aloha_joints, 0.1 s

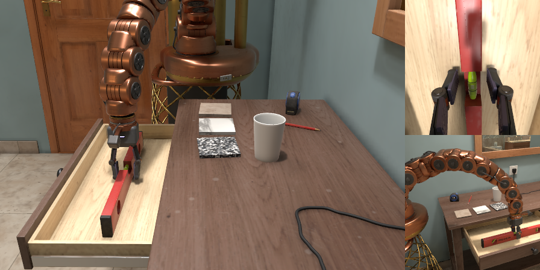R joints -7 23 18 14 -13 16 -20, 683 -170 725, 10 0 -99, 0 -100 0, 42. Torso joints 580. Camera 1562 37 1230, -91 -1 -41, -1 100 0
[-0.127, 0.402, 0.322, 0.238, -0.225, 0.279, -0.353, 0.44, 0.580]

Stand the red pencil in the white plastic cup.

[-0.119, 0.383, 0.318, 0.242, -0.258, 0.291, -0.330, 0.44, 0.580]
